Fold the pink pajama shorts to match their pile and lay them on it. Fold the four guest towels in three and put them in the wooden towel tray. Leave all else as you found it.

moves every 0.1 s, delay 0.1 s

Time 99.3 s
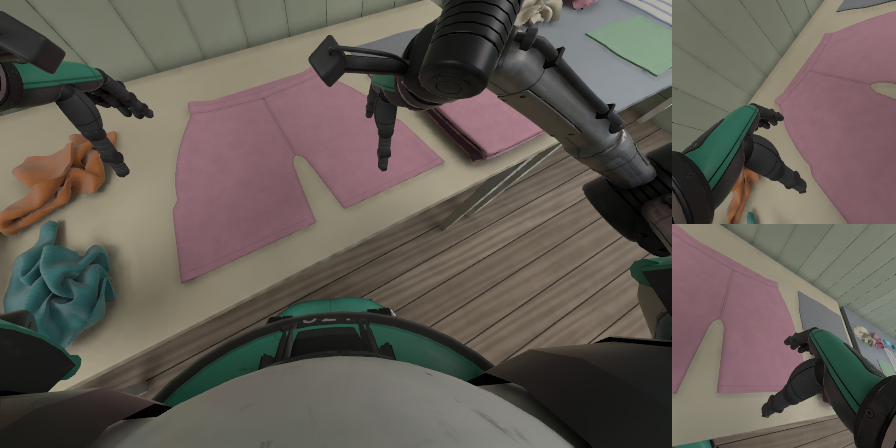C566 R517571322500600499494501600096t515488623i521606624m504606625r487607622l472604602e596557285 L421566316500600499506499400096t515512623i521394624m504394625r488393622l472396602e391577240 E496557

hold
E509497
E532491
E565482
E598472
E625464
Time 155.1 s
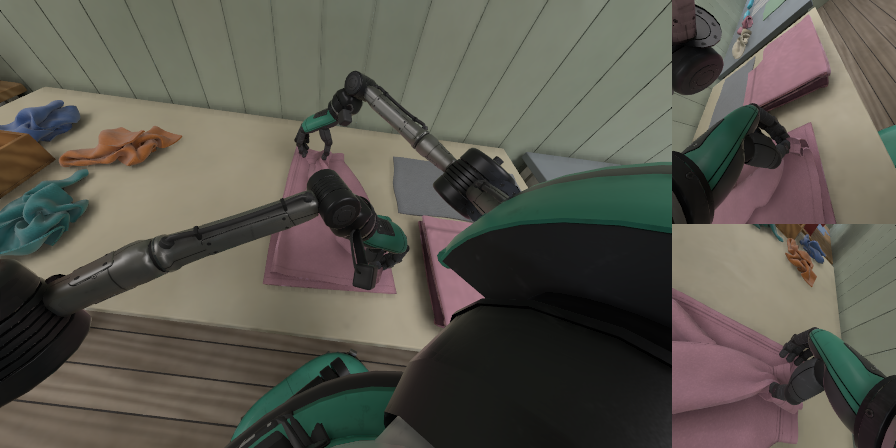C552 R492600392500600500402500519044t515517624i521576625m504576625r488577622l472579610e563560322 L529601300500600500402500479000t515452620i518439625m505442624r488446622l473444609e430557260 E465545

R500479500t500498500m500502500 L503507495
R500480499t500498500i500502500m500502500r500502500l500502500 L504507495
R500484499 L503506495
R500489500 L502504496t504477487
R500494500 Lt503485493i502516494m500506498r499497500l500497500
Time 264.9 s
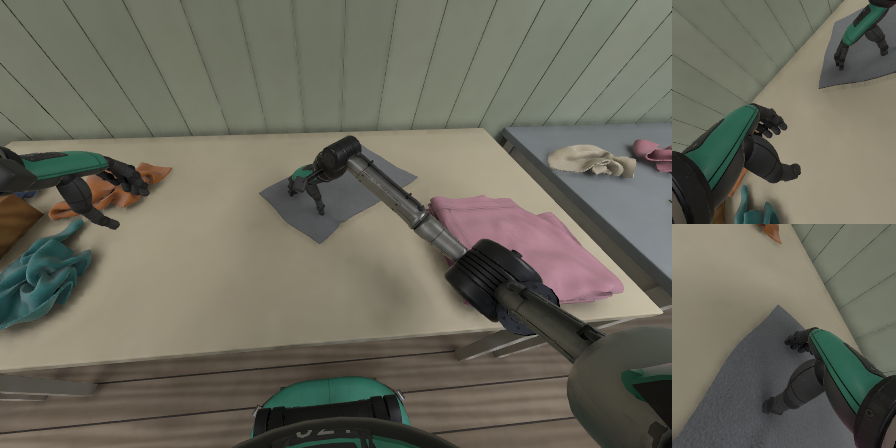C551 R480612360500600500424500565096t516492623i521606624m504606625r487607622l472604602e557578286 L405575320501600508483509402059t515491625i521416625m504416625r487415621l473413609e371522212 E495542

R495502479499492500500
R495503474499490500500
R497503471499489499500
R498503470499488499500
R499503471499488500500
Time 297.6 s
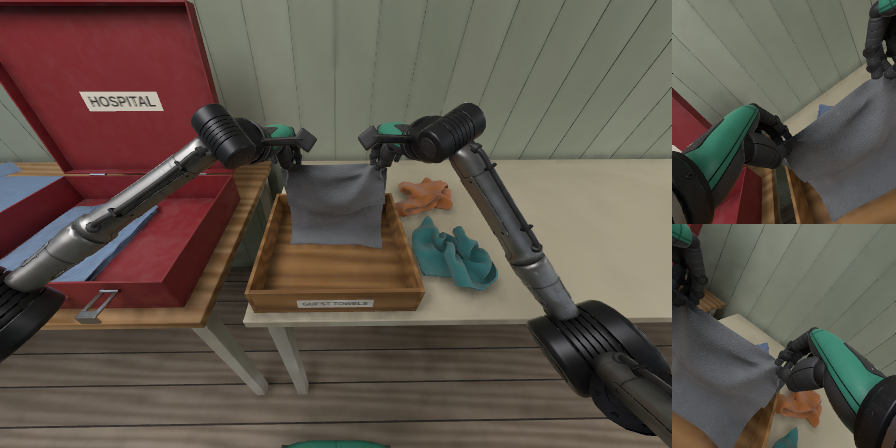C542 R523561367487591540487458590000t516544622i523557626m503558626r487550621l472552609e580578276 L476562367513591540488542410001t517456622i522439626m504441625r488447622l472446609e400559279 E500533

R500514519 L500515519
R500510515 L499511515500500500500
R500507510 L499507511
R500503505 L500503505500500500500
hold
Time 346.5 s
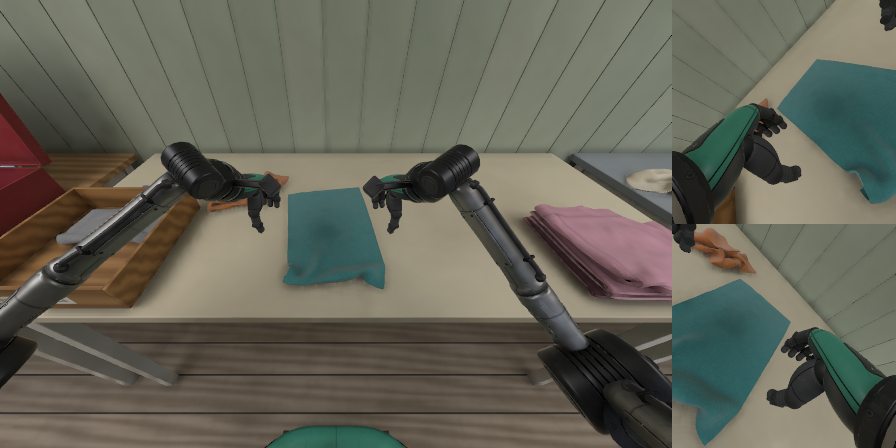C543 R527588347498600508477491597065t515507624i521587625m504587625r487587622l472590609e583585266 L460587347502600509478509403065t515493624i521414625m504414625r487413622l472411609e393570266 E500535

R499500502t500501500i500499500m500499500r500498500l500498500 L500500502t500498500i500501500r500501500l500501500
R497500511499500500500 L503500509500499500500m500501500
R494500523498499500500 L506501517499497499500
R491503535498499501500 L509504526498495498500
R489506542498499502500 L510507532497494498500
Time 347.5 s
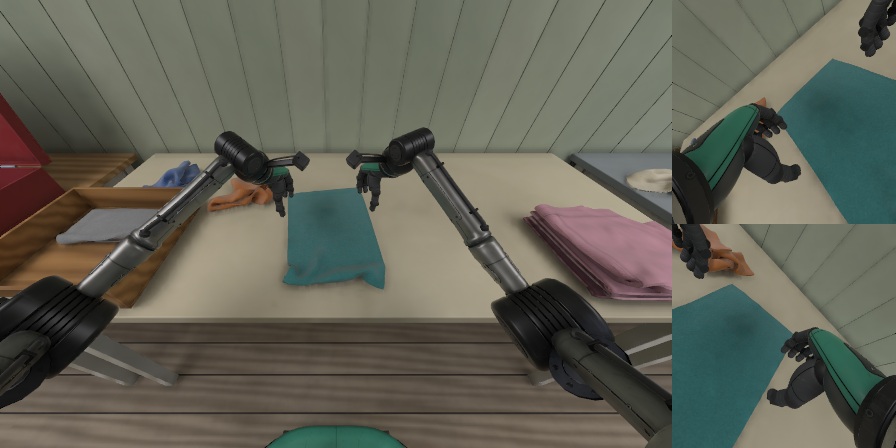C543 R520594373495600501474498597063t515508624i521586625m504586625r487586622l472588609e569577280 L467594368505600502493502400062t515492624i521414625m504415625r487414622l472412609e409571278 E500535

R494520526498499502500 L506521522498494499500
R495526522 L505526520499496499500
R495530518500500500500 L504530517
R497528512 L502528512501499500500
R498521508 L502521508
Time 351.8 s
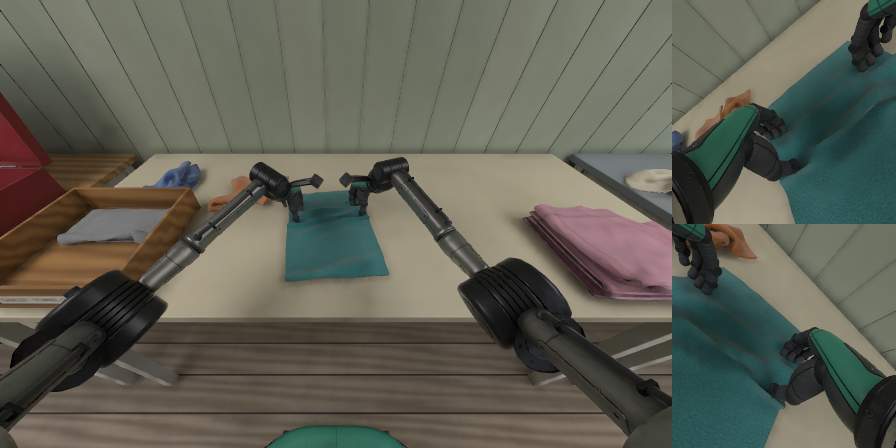C543 R517615387493600499472499596048t515516625i521580625m504578625r487579621l473579609e557572286 L470615381507600501500501400046t515483624i521421625m504422625r487420621l472420609e423574283 E500535

Rt501521496i500490499m500495499 L499505499t501480497i500509499m500505500
Rt503535490i499484497m500491498 Lt503467491i500515497m500508498
Rt504536487i499481496m500489498r500498500l500498500 Lt504465488i499518496m500511498r500503500l500502500
Rt502524490i500485496m500489498r500496500l500496500 Li499515497m500510499r500505500l500505500
Rt500506499i500492499m500493500r500494500l500494500 Lt500495499i500507499r500506500l500507500
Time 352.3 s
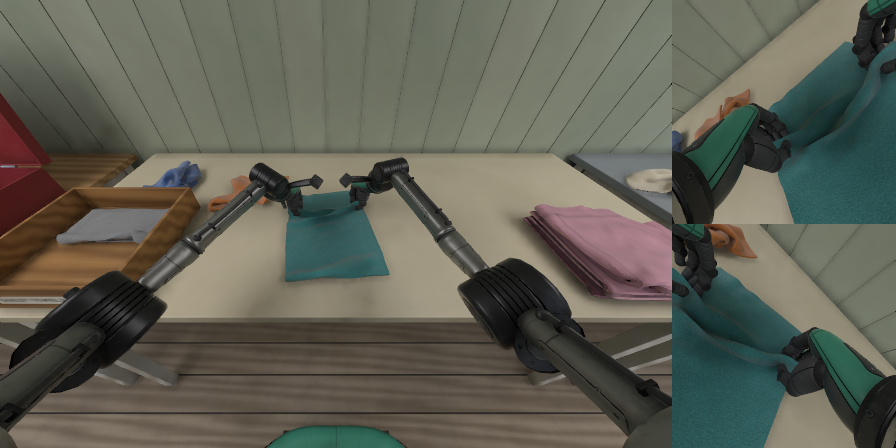C543 R517615387493600499472499596004t518548616i520564623m504569623r487572621l473575609e557572286 L470615380507600501500501400003t518452617i521436623m504432623r487429621l472426609e422574283 E500535

R501504499t499499502i500495500m500496501r500494500l500494500 L500504499t499503503i500504500m500504501r500506501l501507500
Rt498494504i500497500m500498501r500494500l500494500 Lt499506504i500503500r500506500l501506500
Rt498493504i500498500r500495500l500495500 L500505499t498508504i500501500m500502501
Rt498493503i500499500 Lt499506502r500503500l500503500
R501505499t499493502i500501500m500500501r500499500l500500501 Lt499507502i500498501m500500501r500500501l500499500
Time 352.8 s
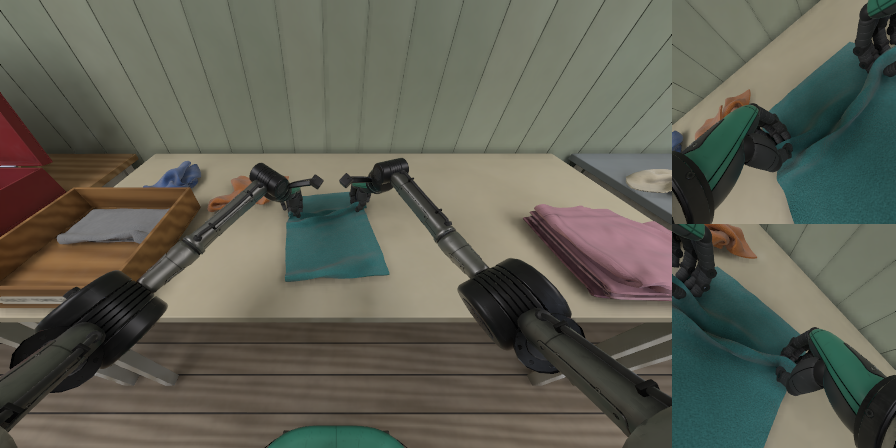C543 R517615387493600499472499596007t516542621i521563624m504565624r487564621l473566609e557572286 L470615381507600501500501400007t516459621i521438624m504436624r487437621l473435609e422574283 E500535

Rt499488503i500504501m500502502r500503500l500504500 L499505499t499511503i500496501m500497501r500496500l500496500
Rt499486503i500505501m500503502r500505500l500505500 Lt499513503i500495501m500496501r500494500l500493500
Rt499487502m500504501l500504500 Lt499512502i500495501m500496501r500494500
Rt499488502i500504501m499504501 Lt499511502i500496501m500496502r500495500
Rt500489501l500501500 Lt499510501i501496500m500496501
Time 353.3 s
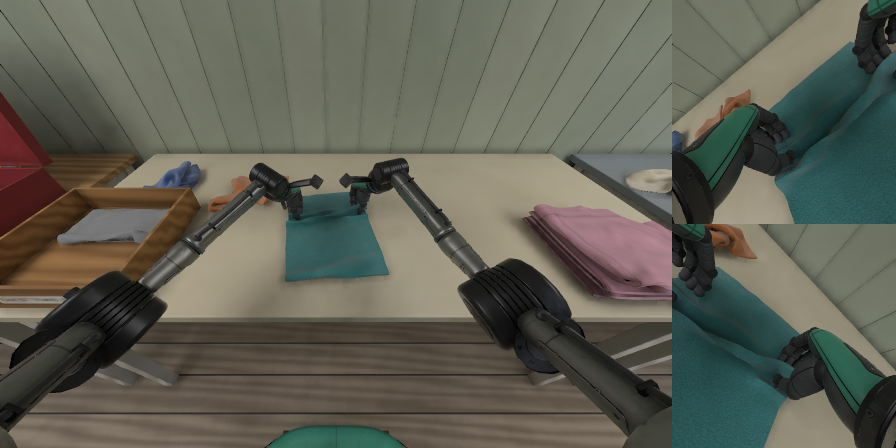C543 R517615387493600499472499596021t515530623i521567625m504567624r487568621l472570609e557572286 L470615381507600501500501400021t515470624i521433625m504434624r487432622l473430609e422574283 E500535

Ri501503501m499503502 Lt499509501i501497500m500496501
R501506500t500497501i501499500m500500501r500498500l500498500 Lt500502501i500501500m500500501r500502500l500503500
R501505500t500505499i500497499r500495500l500495500 Lt501491498i500505499m500501500r500507500l500506500
Rt502520495i499490497m500496499 Lt502478494i499512498m500505499
Rt503532488i499484495m500493497 L500505500t503467487i499517495m500508497
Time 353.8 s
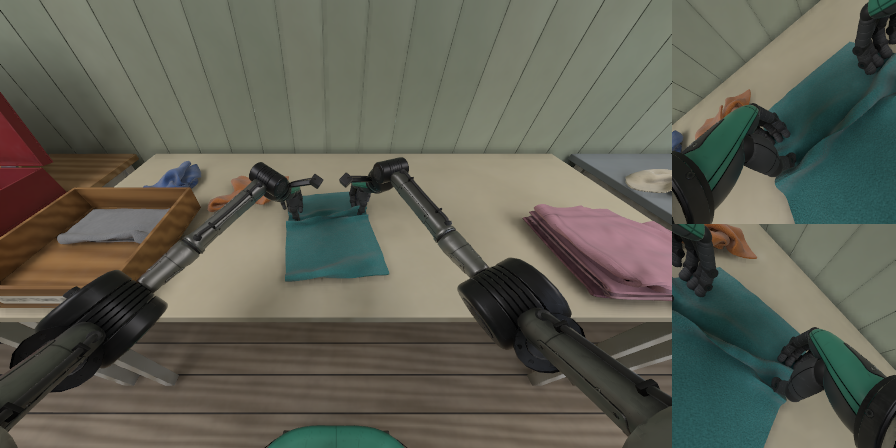C543 R517615387493600499472499596024t515527624i521566625m504567625r487566621l472567609e557572286 L470615381507600501500501400021t516470624i521434625m504433625r487434621l473433609e422574283 E500535

Rt504531487i500484495m500492497r500498500l500498500 Lt503472488i499515495m500508498r500502500
Rt503522489i500487496m500492498r500498500l500497500 L499504499t502479490i500513495m500508498r500503500l500502500
Rt502521489i499486495r500497500l500497500 Li500514495l500503500
R501504499t502522489i499484495m501493499r500496500l500497500 L499505499t503478488i499516494m500509497r500503500l500503500
R501505500t502523488m501492498l500497500 Lt502478488i499517494r500503500l500503500
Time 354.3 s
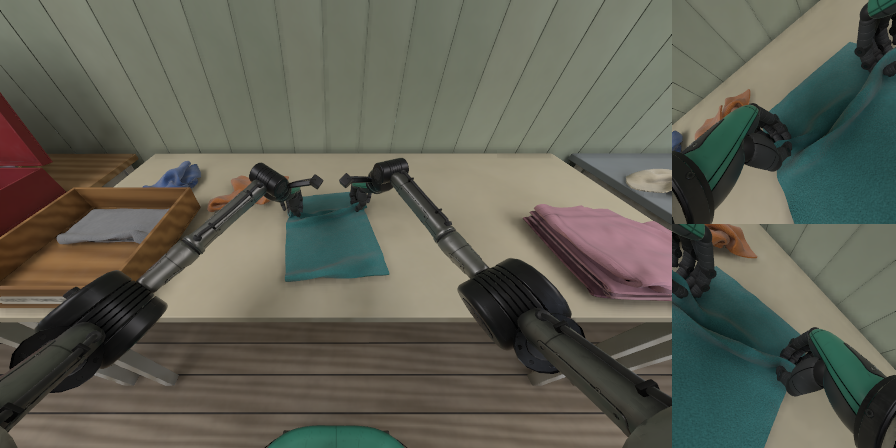C543 R517616387493600499472499596001t517544620i520560623m504561623r487561621l472563609e557572286 L470615380507600501500501400002t517455620i521439624m504438624r487439621l473437609e422574283 E500535

Ri500483494r500497500l500497500 Lt502479489m500508498
Rm500492498r500497500l500497500 Lt502478489m501508498r500502500l500502500
Rt502525487i499482493m500492497 Lt503476487i499518493m501509497r500502500
Rr500498500 L500506499i499519493m500509497r500502500l500502500
Ri498481493m500491497r500498500l500499500 Lt502475487m500510497r500502500
Rt502526486r500497500l500499500 Lt502475486i499520492
Rl501498500 L499505499r500502500l500501500
R501505499i498480492m501490497 Lt503474485i499521492m501510496l500501500
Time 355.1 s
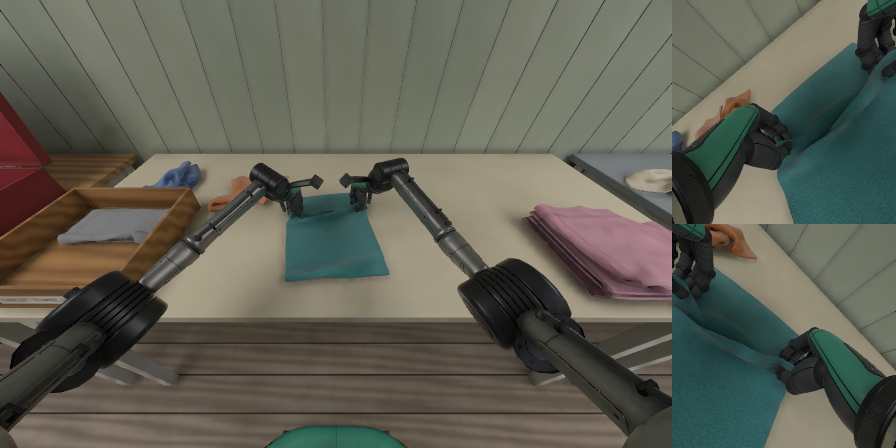C543 R517615387493600500472498596001t517544621i522559625m504559624r487557622l472558609e557572286 L470615381507600501500501400001t517455621i521439625m504440624r487443622l472442609e423574283 E500535

Rt502527485r500498500
Rl500499500 Ll500501500
Rt502528485i498479492m500490496r500498500 L500506499m500510496r500501500
hold
Ri498479491l500499500 Lr500501500
Rt502529484i497478491m500489496r500498499 Lr500501500
Rl500499500
Rr500498499l500499500 Li497521491l500501500
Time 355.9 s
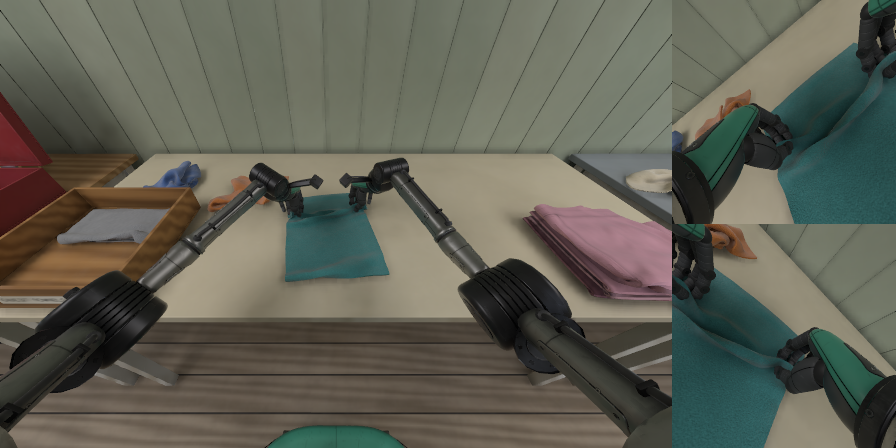C543 R517615387493600500472498596000t520543622i526558626m504558625r487555622l473555609e557572286 L470615381507600501500501400000t519455621i523439625m505441624r487445622l472443609e422574283 E500535

Rt501530483m501489495r500498500l500499500
Rt501531483l500499500
hold
Lt501473485
R501504499 L500504499m500510496
R501497499 L500496499499500500500r500501500
R501487498500501500500 L500487498500500500500
R501475497i493478490r501499500 L500475497t501472484
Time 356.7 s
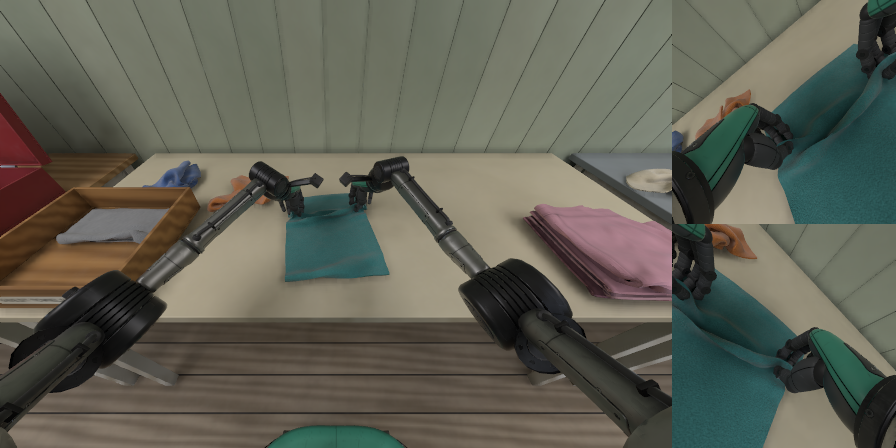C544 R517614386493600499473499596000t520543622i526558626m504558625r487553622l472554609e558572286 L470614380507600501500501400000t519455621i525439625m504442624r487446622l472444609e422574282 E500535

R500466496501500501500l500499500 L500466496502501500500i495522491r500501500
R500463495502500501500 L501463496
R501465494502501501500 L501464496502501500500m501509496l500501500
R501466493503502501500e515494501 L500466495503502500500
R500466492504502501500e517493501 L500465494504502500500
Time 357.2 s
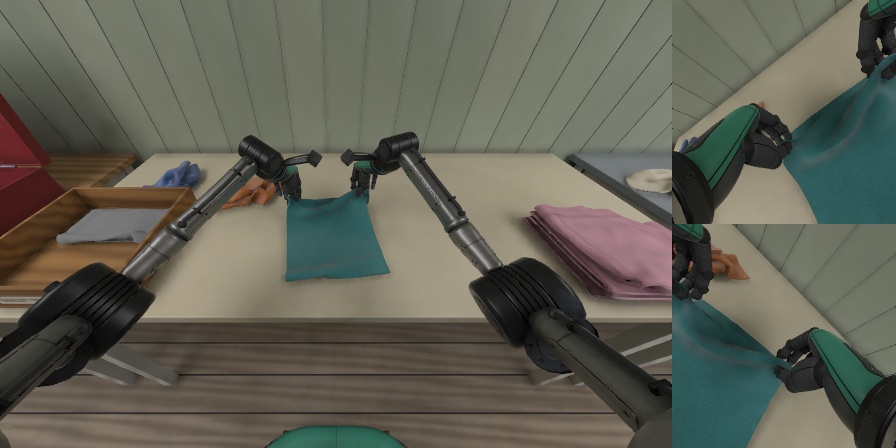C543 R517597384492600503474495597000t520543622i526559626m504558625r488552622l472553609e561572286 L471597378507600504498504400000t517455621i522439626m504443624r487447622l472444609e419571284 E500535

R500466490504501501500e514495500 L501465493504502500500m500509496
R500466489503501501500 L501466492504502500500
R501465490504502501500 L500466493504502500500
R502465490504502501500 L500465493504501500500
R501466490504502501500 L500466494504501500500
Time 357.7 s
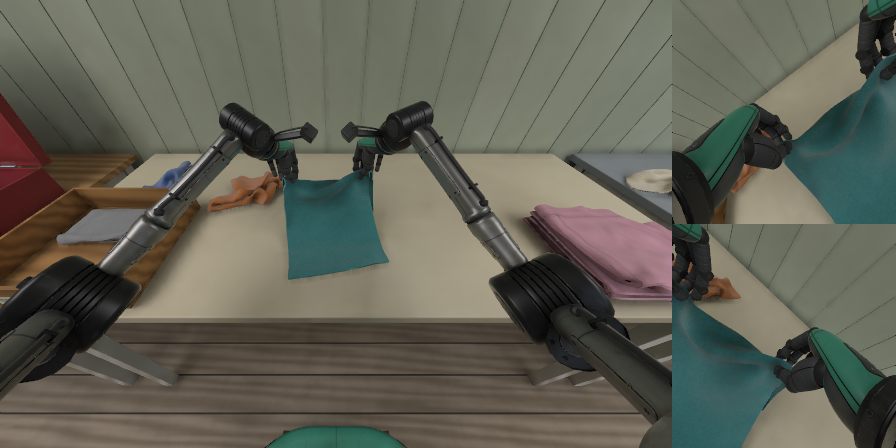C543 R517579380491599511478487597000t520544622i526559626m504558625r488552622l472553609e568569286 L471579375508599512495512401000t517454621i522439626m504443624r487447622l472445609e416567284 E500535

R501466491504501501500 L501467494504502500500e494489504
R502466493504501501500 L501466496504502500500
R502466495504502501500 L501465497505502500500
R502465496505502501500 L501464498506502499500
R501465496506501501500 L501465498506502499500
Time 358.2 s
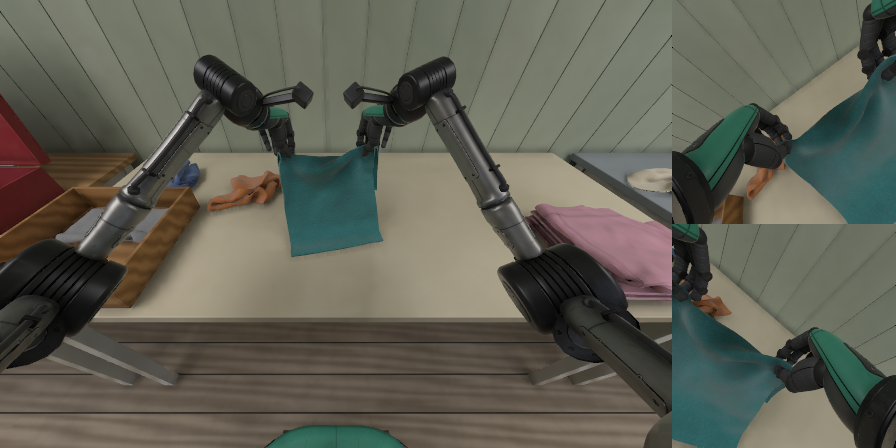C544 R518560376489598519481479596000t520544622i526559626m504558625r488552622l472553609e570566287 L471560373508598520492521403000t517454621i522439626m504443624r487447622l472445609e414561286 E500535

R502465496506501501500 L502466499506502499500
R503465497506502501500 L503465500507502499500
R504465497507502501500 L504466500507502499500
R504466497507502502500m500488495 L504465499507502499500
R505465497507502502500 L504465499507501499500
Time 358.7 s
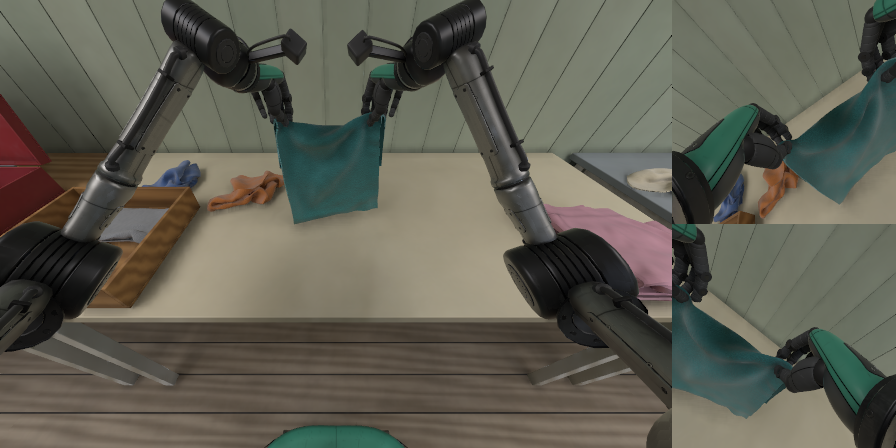C544 R519542375488594531484468593000t520544622i526559626m504558625r488552622l472553609e570561289 L472542373511594531489532406000t517454621i522438626m504443624r487447622l472445609e414556288 E500535

R505465497507501501500r500499500 L504465500508501500500
R505465498507501501500 L505466502507502500500i498524490
R505468499507502501500i493477490 L505468502507502499500
R504474499505502501500 L504474502505501499500e502488503
R503483499504501501500 L502483501504501500500i491516493m500510496r500501500l500501500
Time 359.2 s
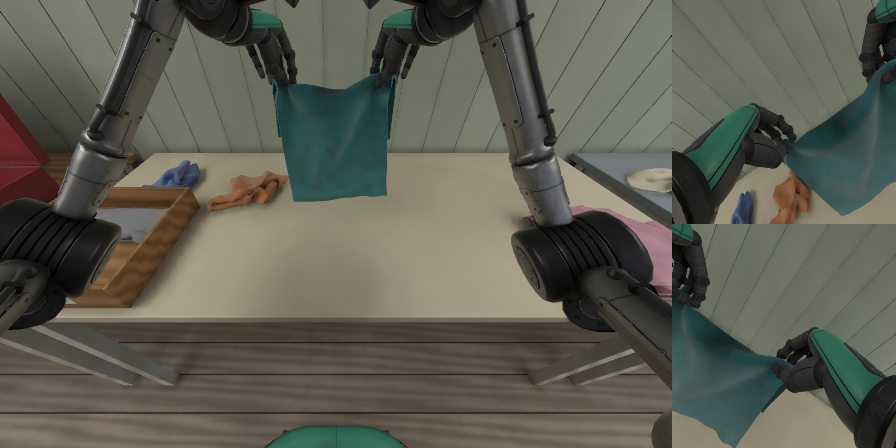C544 R522524375487590543488456589000t519544622i526559626m504558626r488551622l472553609e571555291 L475524375513589543487544411000t518452620i530445624m504443624r487447622l472445609e417550291 E500535

R501492499t501531483 L500492500t502474485
L500498500
R500500500m501488494 Li494518492m502511496r500501500
Rt501531482r500499500l500499500 Lt505474485i495520491l500501500
Ri493476489 Lr500501500
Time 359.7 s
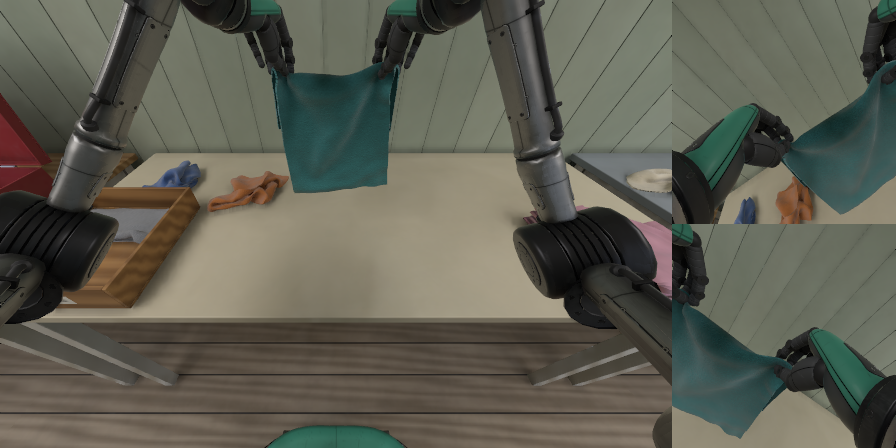C544 R522522375487588545489454588000t520545622i527559626m504558626r488551622l472553609e571554292 L475521375513589545486546412000t515451620i522442625m503442625r487448622l472446609e417547292 E500535

hold
Li501523490
Ri497474489
hold
hold
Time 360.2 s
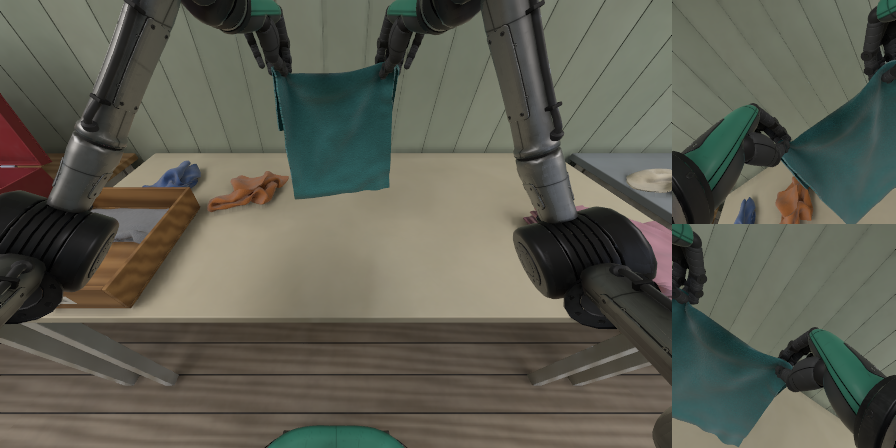C543 R522521375487588545489454588000t518545622i523560627m504557625r488550622l472552609e571554292 L475522375513589545486546412000t514451621i518440626m503442625r487449622l472447609e417547292 E500535

Lm502513494
Lt506474484i501524489r500501500
hold
Lm502513494
hold
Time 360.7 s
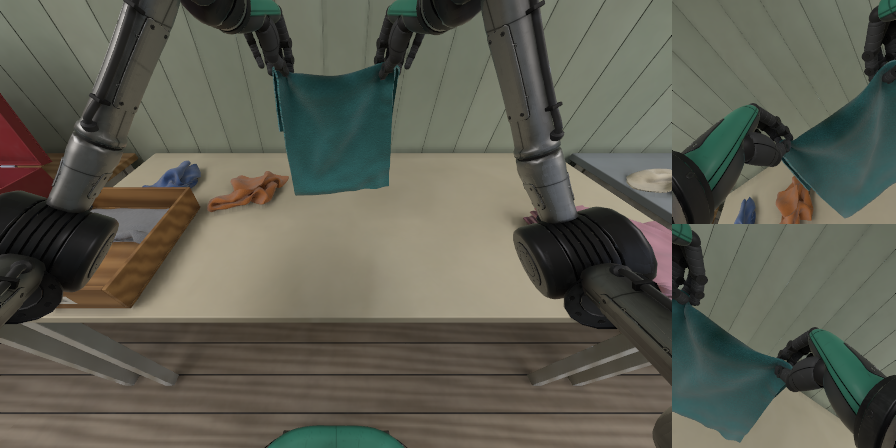C543 R522522375487588545489454588000t518544622i524559627m504557625r488550622l472552609e571554292 L475522375513588545486546412000t517451621i524441626m504442626r487449622l472447609e417547292 E500535

Ll500501500
L500499499m501513494
hold
hold
hold
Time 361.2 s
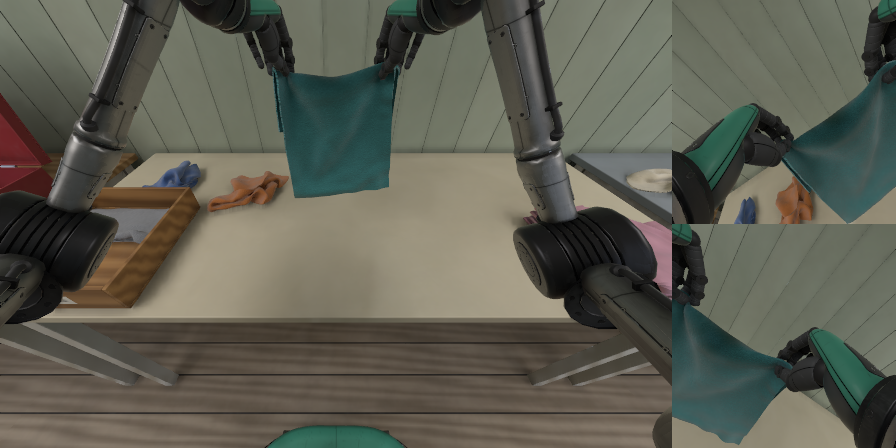C543 R522522375487588545489454588000t518544622i524559627m504557625r488550622l472552609e571554292 L475521375514589545486546412000t517451621i524441626m504442626r487450622l472448609e417547292 E500535

B500501500
B499505500
B498510500
B497516500
B497521500
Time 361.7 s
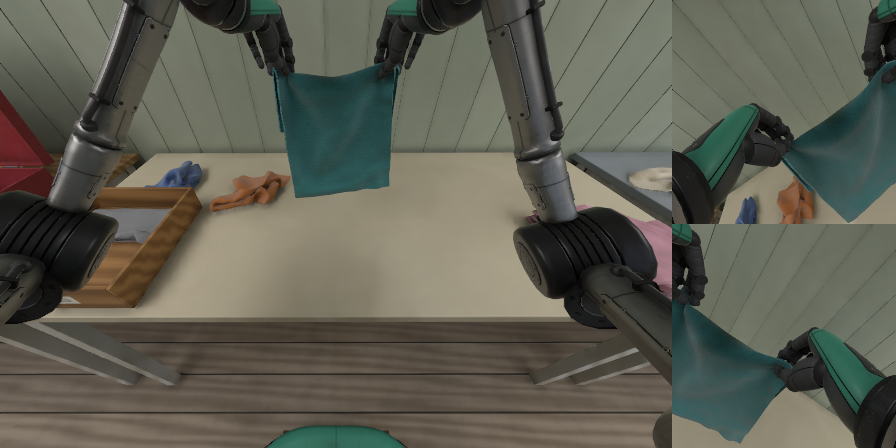C544 R522522375487588545489454588000t518544622i524559627m504557625r488550622l472552609e571554292 L475521375513589545486546412000t517451621i524441626m503442626r487450622l472448609e417547292 E500535

B496526500
B495531500
B494535500
B493540500
B492544500
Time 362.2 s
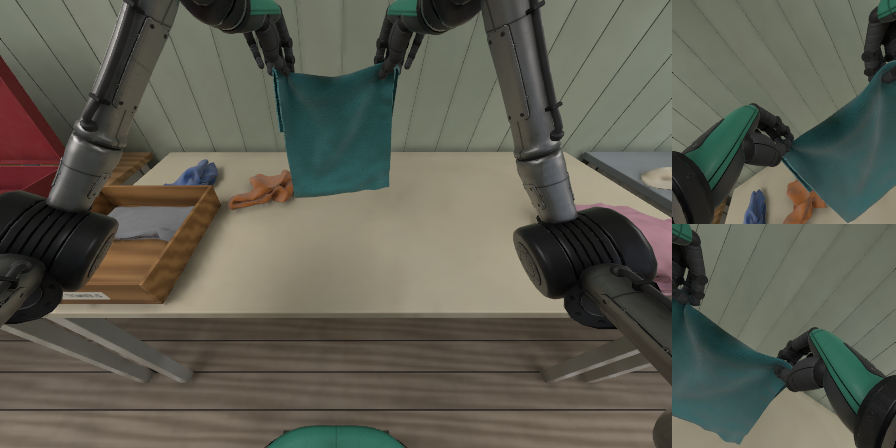C544 R522522375487588545489454588000t518544622i524559627m504557625r488550622l472552609e572554292 L475521375513589545486546412000t517451621i524441626m503442626r487450622l472448609e419547292 E500535

B492548500
B491551500
B490554500
B490557500
B490559501
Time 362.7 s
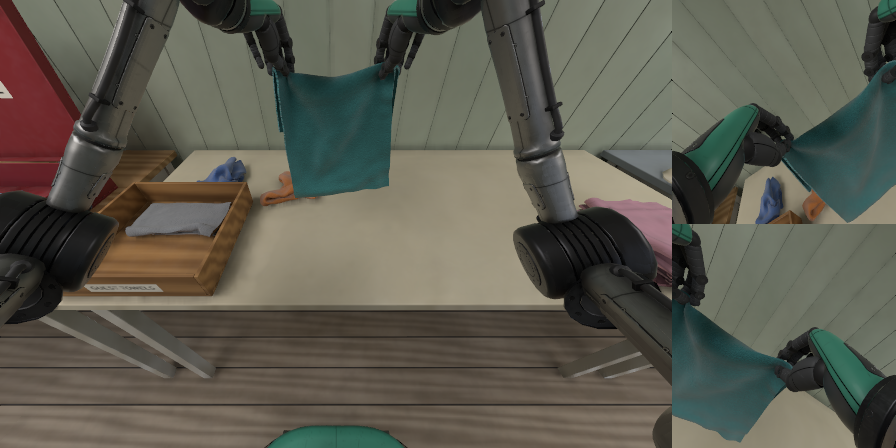C544 R522522375487588545489454588000t518544622i524559627m504557625r488550622l472552609e574554292 L475521375513589544486546412000t517451621i524441626m503442626r487450622l472448609e420547292 E500535

B490561500
B489562500
B489563500
B489564501
B490564500
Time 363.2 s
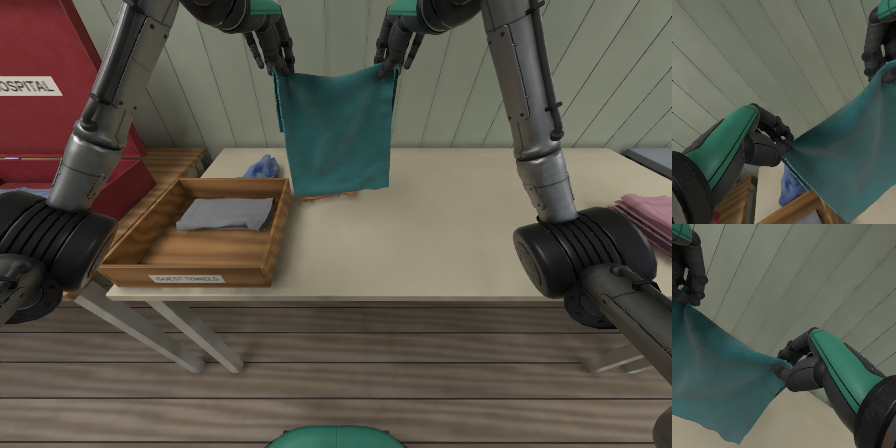C543 R522522375487588545489454588000t518544622i524559627m504557625r488550622l472552609e574554292 L475521375513589545486546412000t517451621i524441626m503442626r487450622l472448609e420547292 E500535

B489563500
B489562500
B489561500
B490559500
B490556501
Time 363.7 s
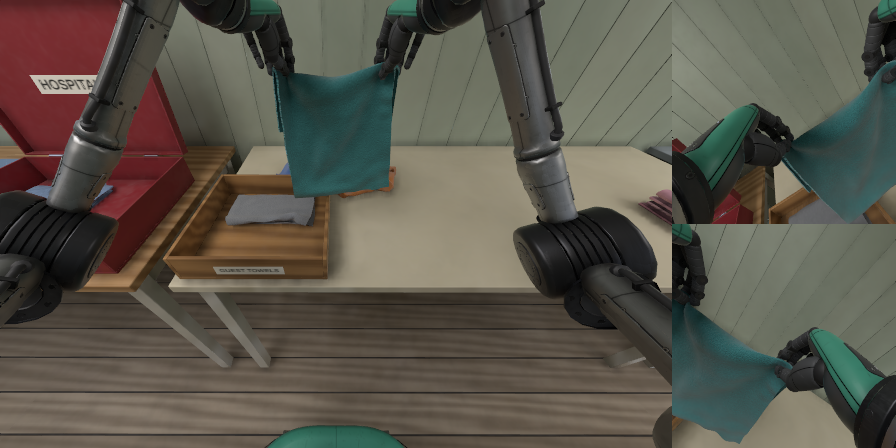C543 R522521375487588545489454588000t518544622i524559627m504557625r488550622l472552609e574554292 L475521375514588545486546412000t517451621i524441626m503442626r487450622l472448609e420547292 E500535

B491554501
B492551500
B492548500
B492543500
B493539500
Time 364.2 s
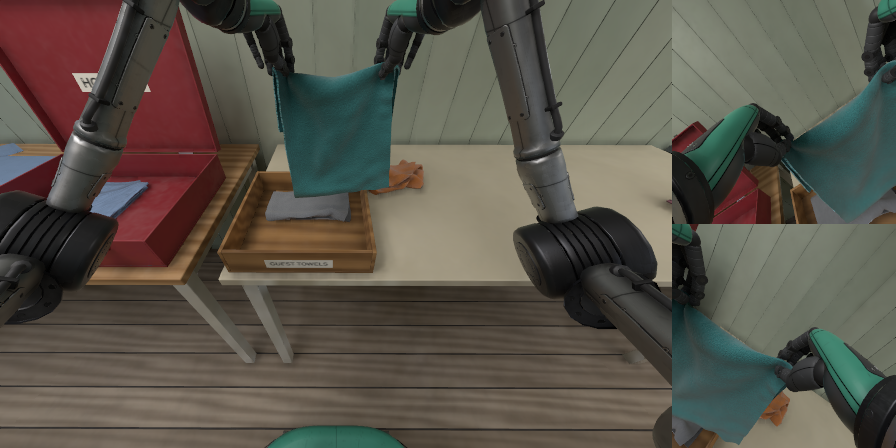C544 R522522375487588545489454588000t518544622i524559627m504557625r488550622l472552609e573554292 L475522375514589544486546412000t517451621i524441626m503442626r487450622l472448609e420547292 E500535

B494535500
B495531500
B496526500
B497521500
B497515500
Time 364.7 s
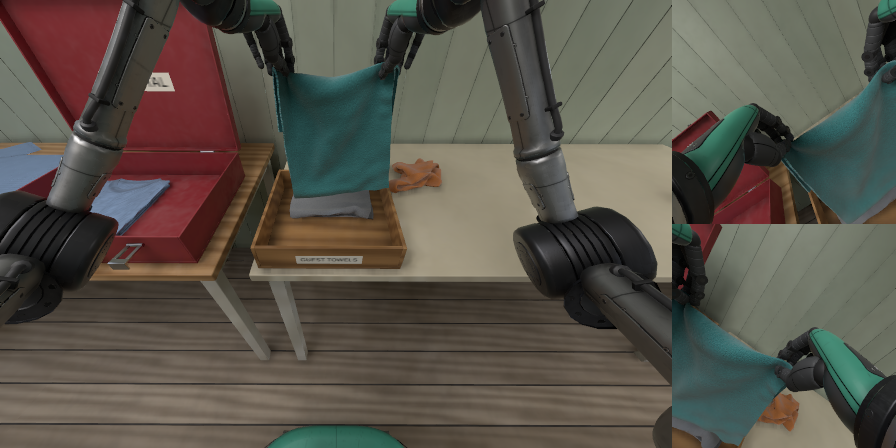C543 R522521375487588545489454588000t518544622i524559627m504557625r488550622l472552609e572554292 L475521375514588545486546412000t517451621i524441626m503442626r487450622l472448609e418547292 E500535

B498510500
hold
hold
hold
hold
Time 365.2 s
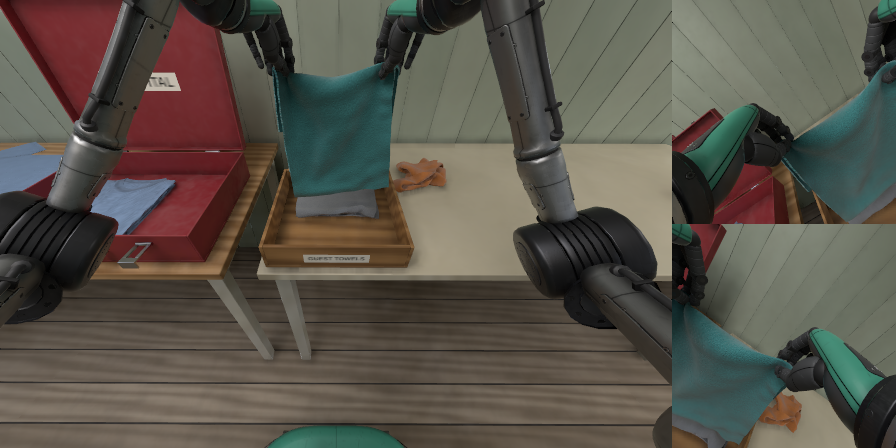C543 R522522375487588545489454588000t518544622i524559627m504557625r488550622l472552609e571554292 L475521375514588545486546412000t517451621i524441626m503442626r487450622l472448609e417547292 E500535

hold
hold
hold
hold
hold
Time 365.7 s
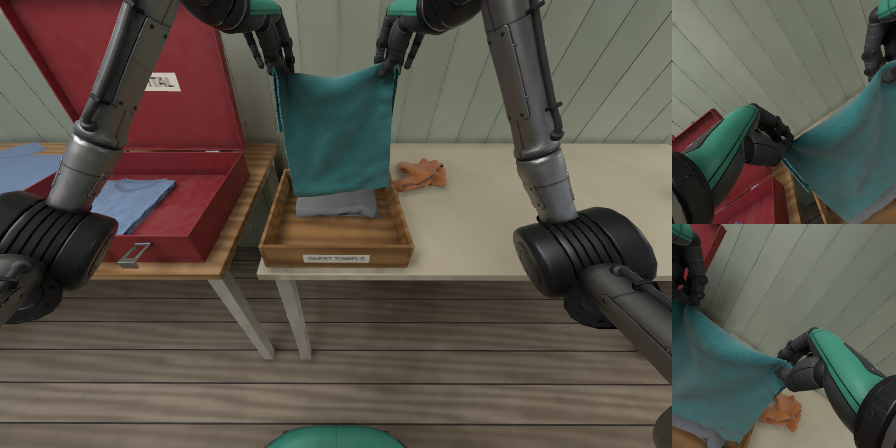C543 R522522375487588545489454588000t518544622i524559627m504557625r488550622l472552609e571554292 L475521375514588545486546412000t517451621i524441626m503442626r487450622l472448609e417547292 E500535

hold
hold
hold
hold
hold
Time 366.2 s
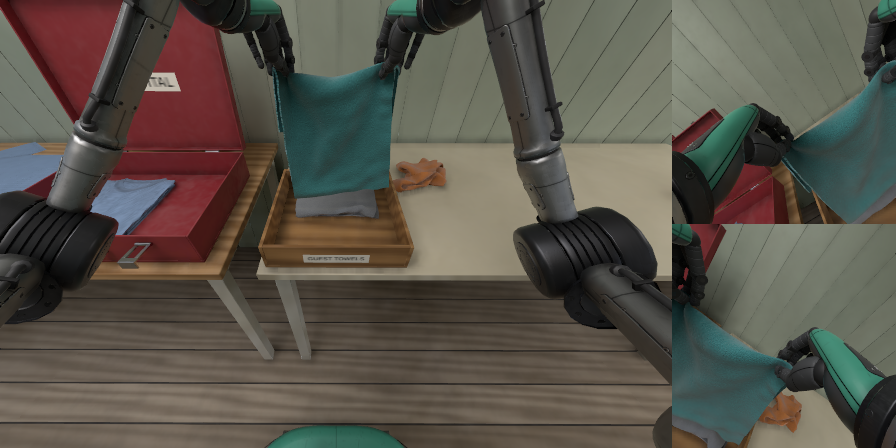C543 R522522375487588545489454588000t518544622i524559627m504557625r488550622l472552609e571554292 L475521375514589545486546412000t517451621i524441626m503442626r487450622l472448609e417547292 E500535

hold
hold
hold
hold
hold
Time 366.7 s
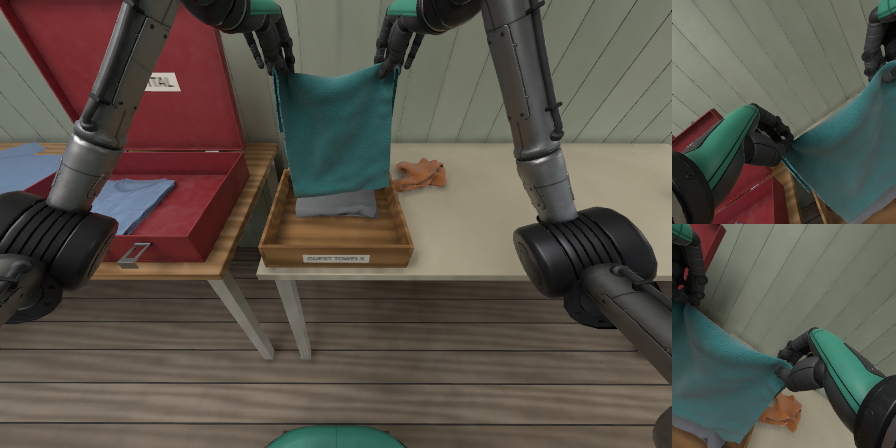C543 R522522375487588545489454588000t518544622i524559627m504557625r488550622l472552609e571554292 L475521375514589545486546412000t517451621i524441626m503442626r487450622l472448609e417547292 E500535

hold
hold
R500505500499500500500 L500503500499500500500
R501512500498500500500 L501507500498500500500
R501519499497500499500 L502513500497500500500
R501522499497500499500 L502516499497500500500
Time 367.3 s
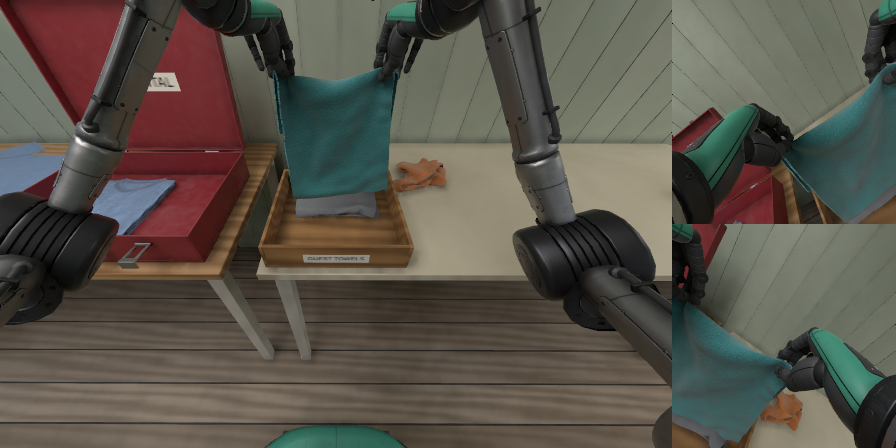C543 R522524375487589544489455589000t518544622i524559627m504557625r488550622l472552609e571555291 L475523375514589543486545412000t517451621i524441626m503442626r487450622l472448609e417548292 E500535

R501525499496500500500 L502519498496500501500
R501524498496500500500 L501519498496500501500
R501524497496500499500 L501519498496500500500
R501524497496500499500 L500520498496500500500
R500524496496500499500 L500522496496500501500
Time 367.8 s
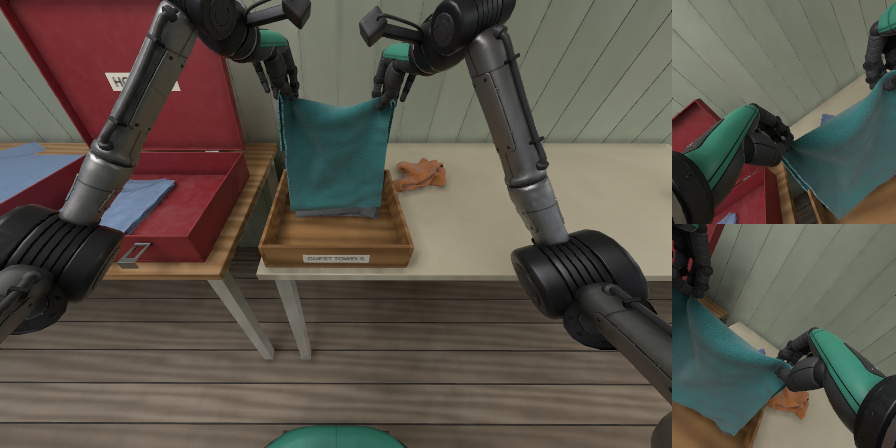C543 R523537374488592538488461591000t518544622i524559627m504557625r488550622l472552609e572561288 L476533374513592537486539409000t517451621i524441626m503442626r487450622l472448609e417552291 E500535

R500525494495500499500 L500524494496500501500
R500524492495500499500 L500524492495500501500
R500523491495500500500 L500523491495500501500
R500522490496500500500 L500522490496500500500
R500520489496500499500 L500521489496500500500
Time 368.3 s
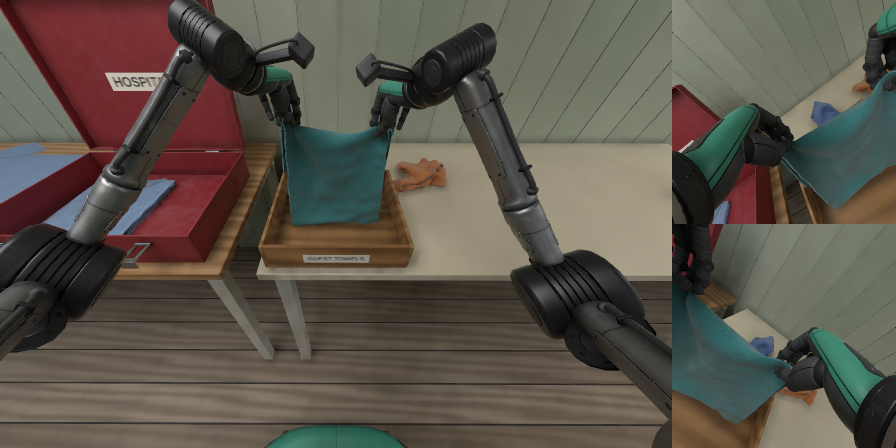C543 R523550370489595530488468594000t518544622i524559627m504557625r488550622l472552609e574567285 L476545371512595530485532406000t517451621i524441626m503442626r487450622l472448609e415557288 E500535

R500519487495500499500 L500520487495500501500
R499519486495500499500 L500519486495500501500
R500519485495500499500 L500520485495500501500
R500518483496500499500 L500519483496500501500e492507492
R500517482496500500500 L501518481496500501500e491506492
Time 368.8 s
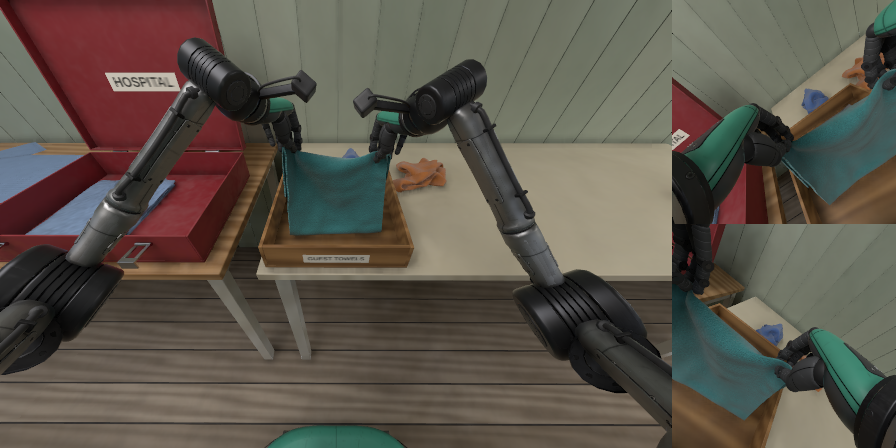C543 R523560363490597523488476596000t518544622i524559627m504557625r488550622l472552609e576573281 L476556364511597523485524404000t517451621i524441626m503442626r487450622l472448609e412563284 E500535

R500516481495500500500 L500516481496500501500
R500512484 L500512485496500500500
R500508489497500499500 L500508489497500500500
R500504494m501488495 L500504494
hold
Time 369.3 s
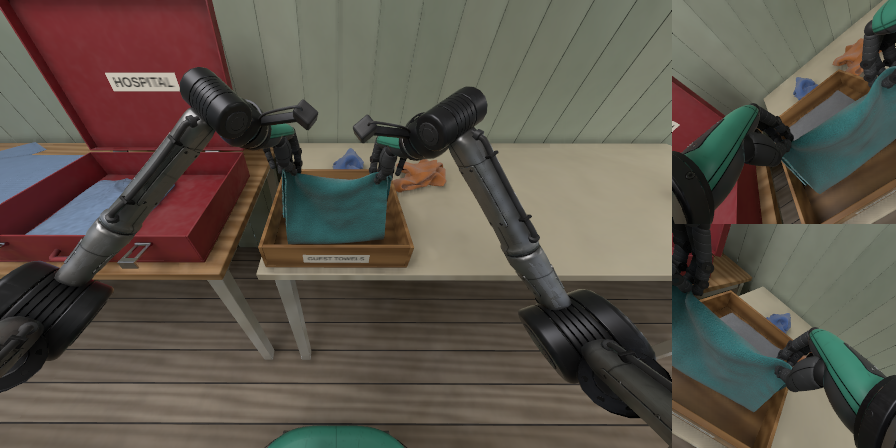C543 R523568355491598517488482598000t518544622i524559627m504557625r488550622l472552609e578578277 L476564355510598517485518403000t517451621i524441626m503442626r487450622l472448609e409566281 E500535

hold
Rt502532482l500499500
Rr500499500
Rm501488494
hold
R500499500
Rt502532481
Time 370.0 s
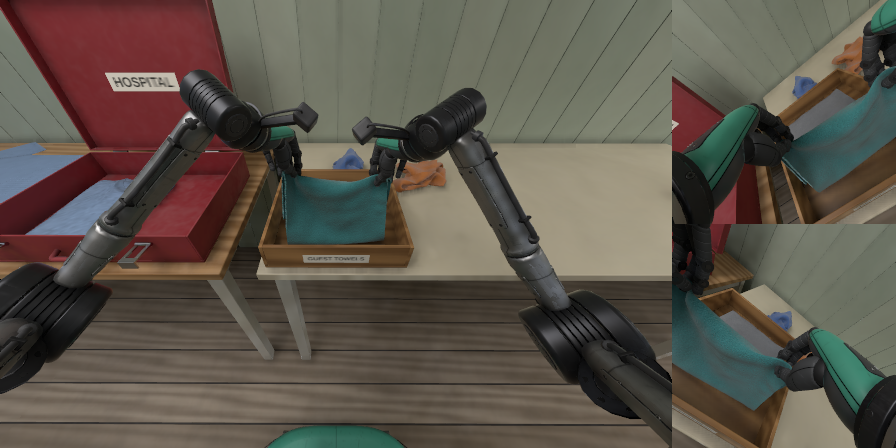C543 R523568354491598516488483598000t519544623i524559627m505556626r488549622l472551609e578578277 L476564355510598516485518403000t517451621i524441626m503442626r487450622l472448609e408566281 E500535

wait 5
E500502
E500504
E500505
hold
hold
hold
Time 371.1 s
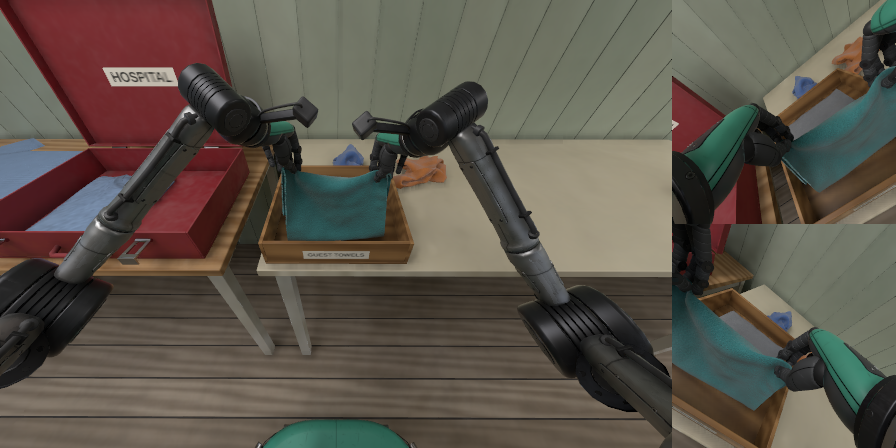C544 R523568354491598516488483598000t519544623i524559627m505556626r488549622l472551609e578577277 L476564355510598516485518403000t517451621i524441626m503442626r487450622l472448609e408566281 E500536

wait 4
R499502493499500500500 L500502493499500500500
R499504486498500500500 L500504486498500500500
R500506480497500500500 L499507480497500501500
R500508478497500500500 L500509478496500501500
R500511480496500499500 L500512479495500501500
